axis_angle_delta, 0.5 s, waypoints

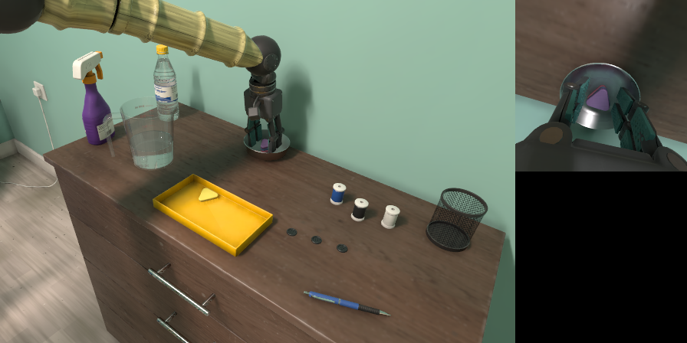R 1053 -375 38, 14 -2 -99, -3 100 -3, 49. Camera 351 -827 520, 68 46 -57, 59 -81 5

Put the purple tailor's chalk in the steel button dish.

position: -0.9 0.1 5.3; rotation: 0.09 0.99 0.06 0.4; gripper: 8.1
